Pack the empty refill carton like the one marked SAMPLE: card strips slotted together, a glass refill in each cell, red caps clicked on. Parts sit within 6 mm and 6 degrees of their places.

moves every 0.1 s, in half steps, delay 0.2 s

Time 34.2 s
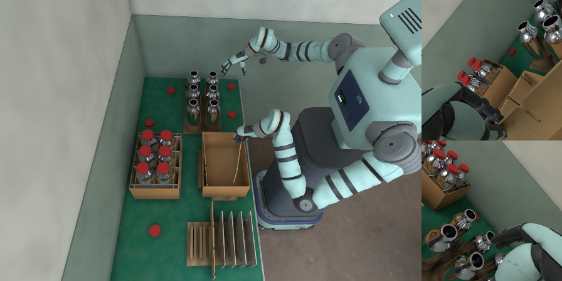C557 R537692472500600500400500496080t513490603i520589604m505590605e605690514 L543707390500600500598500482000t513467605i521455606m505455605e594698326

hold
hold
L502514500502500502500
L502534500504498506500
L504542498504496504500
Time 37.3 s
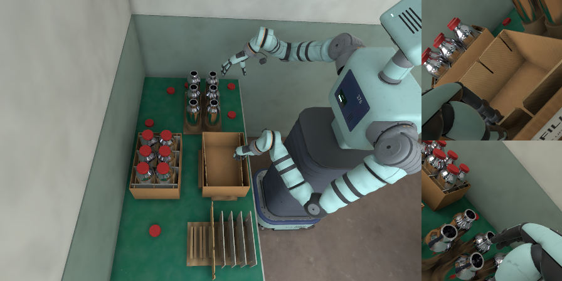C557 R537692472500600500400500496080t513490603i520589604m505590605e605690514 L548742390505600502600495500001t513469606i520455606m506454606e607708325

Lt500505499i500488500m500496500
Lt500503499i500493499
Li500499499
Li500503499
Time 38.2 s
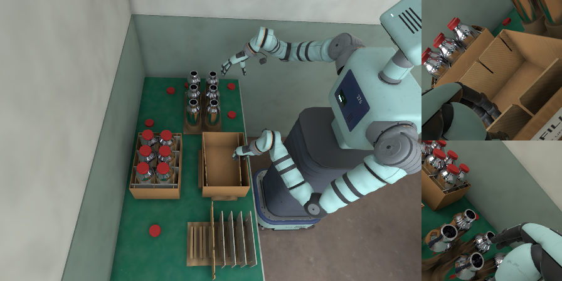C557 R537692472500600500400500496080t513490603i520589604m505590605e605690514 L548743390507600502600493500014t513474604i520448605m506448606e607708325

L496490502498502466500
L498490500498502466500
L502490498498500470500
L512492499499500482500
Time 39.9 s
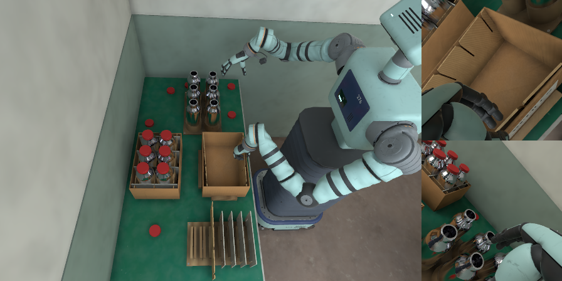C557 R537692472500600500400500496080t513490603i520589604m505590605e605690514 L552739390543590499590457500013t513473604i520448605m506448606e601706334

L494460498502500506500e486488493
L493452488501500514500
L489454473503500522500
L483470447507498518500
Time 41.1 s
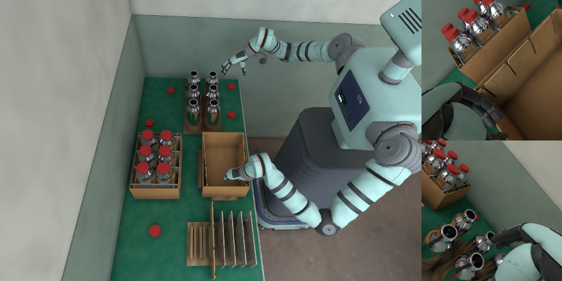C557 R537692472500600500400500496080t513490603i520589604m505590605e605690514 L537729356520597511598480499016t513475604i520447605m506447606e608701309

L467500406507498512500
L467498406507496510500
L467498406507496510500
L467498408507498512500
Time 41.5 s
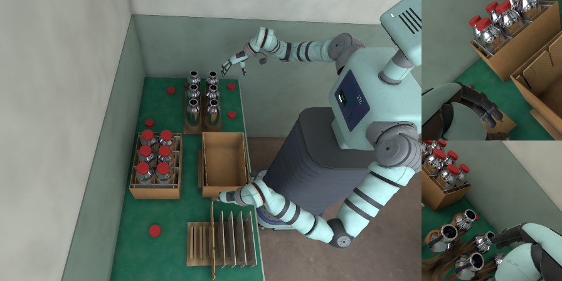C557 R537692472500600500400500496080t513490603i520589604m505590605e605690514 L528730334512598518599488500016t513475604i520447605m506447606e614698300

L467498408507498512500e501492490
L469502410507496512500e492494498
L472508418505496510500
L483518447504498506500
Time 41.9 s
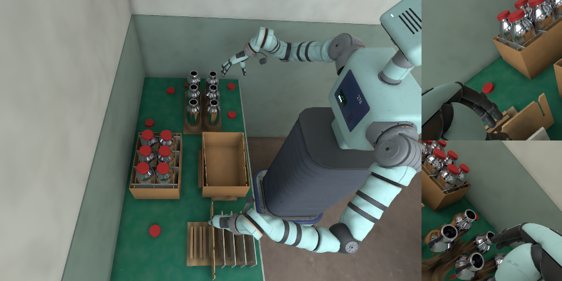C557 R537692472500600500400500496080t513490603i520589604m505590605e605690514 L520730313504597524600496502016t513475604i520447605m506447606e615695296

L493526478
L498516496
hold
hold
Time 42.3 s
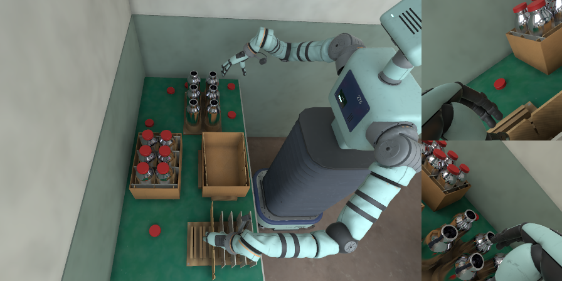C557 R537692472500600500400500496080t513490603i520589604m505590605e605690514 L517735303500596527600500503016t513475604i520447605m506447606e613694296

hold
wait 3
L500496502
hold
hold
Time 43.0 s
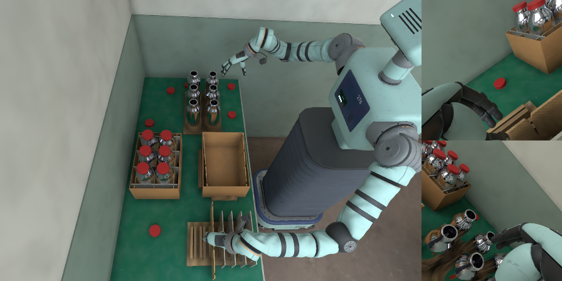C557 R537692472500600500400500496080t513490603i520589604m505590605e605690514 L517735304500597526600500503016t513475604i520447605m506447606e613694296

hold
L504512502500500502500
L506526502498498502500
L506528500
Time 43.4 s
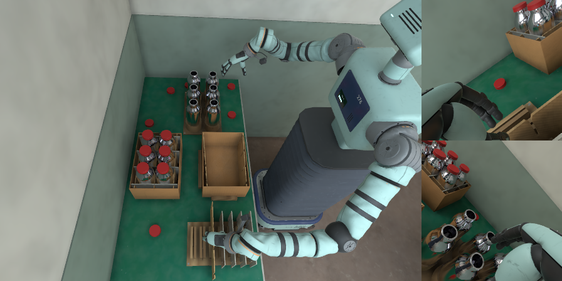C557 R537692472500600500400500496080t513490603i520589604m505590605e605690514 L516735304499597526600500503016t513475604i520447605m506447606e613694297

L504522500
L502512502
hold
hold
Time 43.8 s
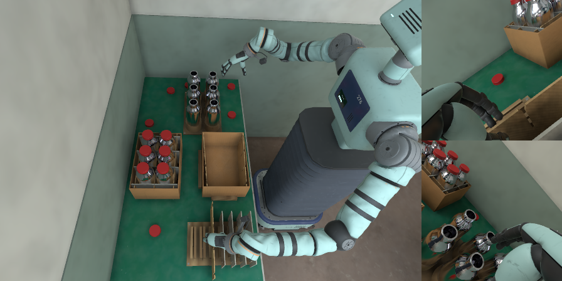C557 R537692472500600500400500496080t513490603i520589604m505590605e605690514 L517741304499597525600500504016t513475604i520447605m506447606e614696298

hold
Lt500495500i500505500m500506500
hold
L502496500t500495500i500505500m500506500
Lt500495500i500506500m500506500
Lt500496500i500505500m500506500
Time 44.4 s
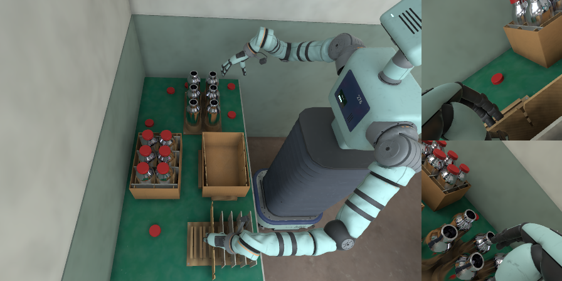C557 R537692472500600500400500496080t513490603i520589604m505590605e605690514 L517742304499597525600500504009t513472605i520450605m506451606e614696298

Lt500496500i499506500
Lt500498499i499502499m499502498
Lt500494497i499502498m499503497
Lt500493497i499502498
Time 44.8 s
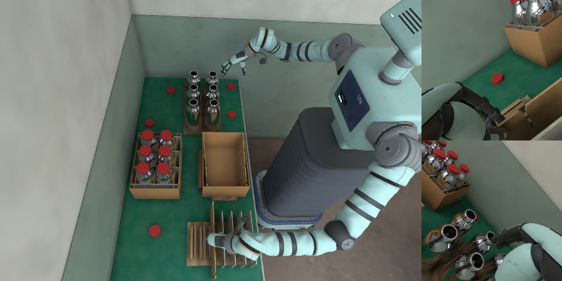C557 R537692472500600500400500496080t513490603i520589604m505590605e605690514 L517742304499597525600500504001t513469605i521455606m506456606e614696298

Lt501491498i500503499m500505499
Lt501492498
Li499504499
Lt501493498m499504498
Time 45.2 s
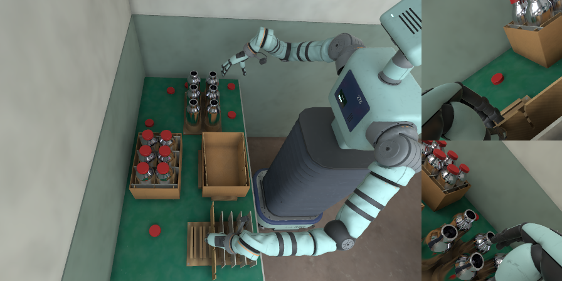C557 R537692472500600500400500496080t513490603i520589604m505590605e605690514 L517742304499597525600500504000t513468604i520456605m505456605e614696298

Lt501494498
hold
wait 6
L502478500
L502456500
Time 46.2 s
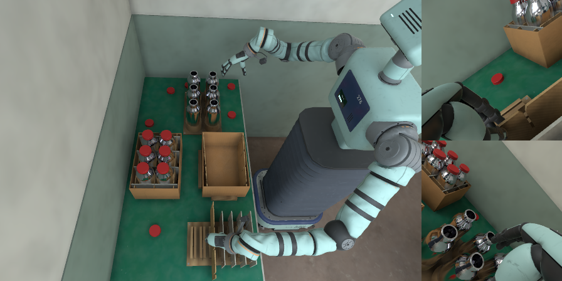C557 R537692472500600500400500496080t513490603i520589604m505590605e605690514 L517742304499597525600500504000t513469605i520457606m505457606e614696298

L502438500
L502426500
L502412500
L502402502
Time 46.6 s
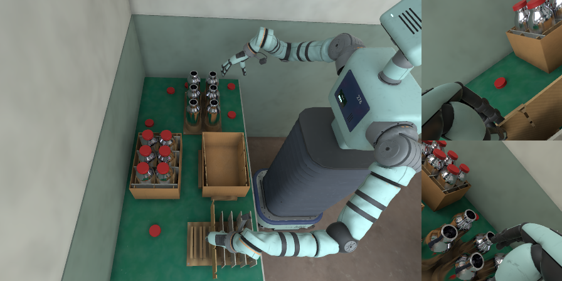C557 R537692472500600500400500496080t513490603i520589604m505590605e605690514 L517734304498597525600501504000t513469605i520457606m505457606e614694296

L503400512502502500500
L504408528
L509440559500504500500
L515476585500508500500e489508511
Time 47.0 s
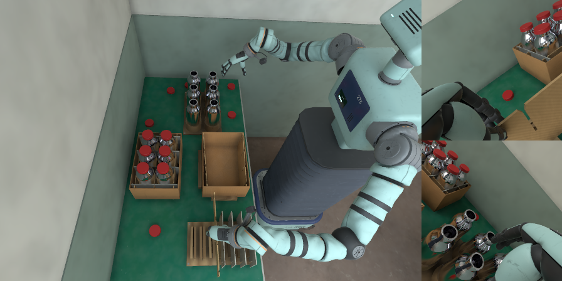C557 R537692472500600500400500496080t513490603i520589604m505590605e605690514 L517714305498597525600501504000t513468605i520456606m505457606e613687290

L517492597500508500500e489518521
L516496601502508500500e485518523
L516498601502508500500e483516525
L518500601500508500500e478516529
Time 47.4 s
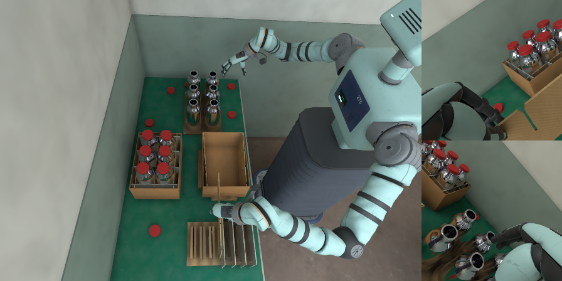C557 R537692472500600500400500496080t513490603i520589604m505590605e605690514 L519706322499597525600501499000t513468605i520456606m505457606e611686292

L518498601500508500500e476516535
L517498599502508500500
L517498599502506500500
L517500599500506500500
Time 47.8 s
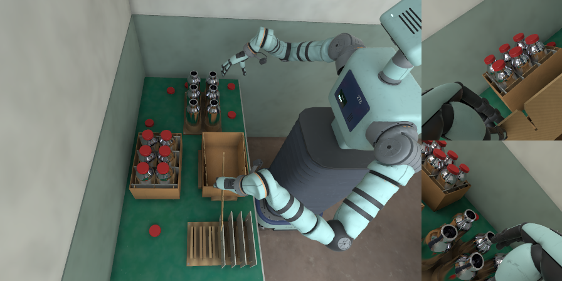C557 R537692472500600500400500496080t513490603i520589604m505590605e605690514 L523706344501597525600501494000t513468605i520456606m505457606e607690298

L517498599500508500500
L517498599502508500500
L517498597502508500500
L517498591500508500500
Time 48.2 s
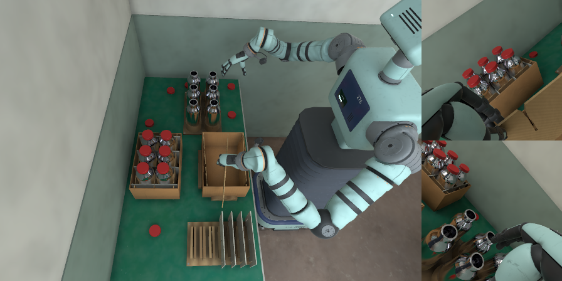C557 R537692472500600500400500496080t513490603i520589604m505590605e605690514 L526707367502597525599501488000t513468605i520456606m505457606e600693307

L514498571
L509498547502502500500
L507498520502502500500
L504496504
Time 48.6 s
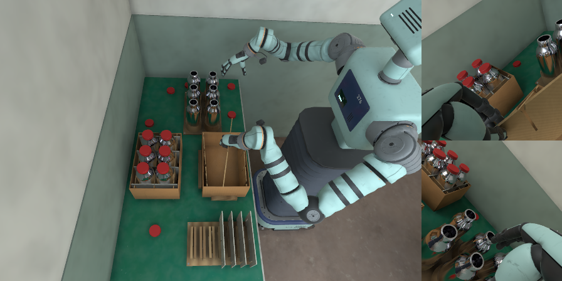C557 R537692472500600500400500496080t513490603i520589604m505590605e605690514 L529707386503597525599501484000t513468605i520456606m505457606e594694318

L502496498
hold
hold
hold
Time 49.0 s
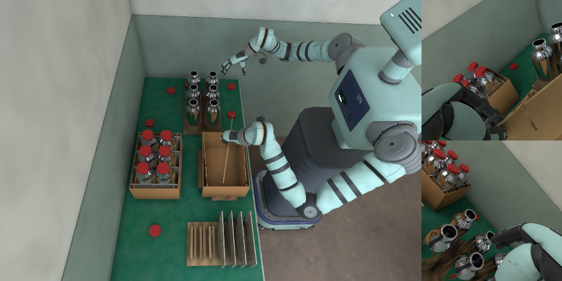C557 R537692472500600500400500496080t513490603i520589604m505590605e605690514 L530707389504597525599501483000t513468605i520456606m505457606e593694320

hold
L504498496
hold
hold
hold
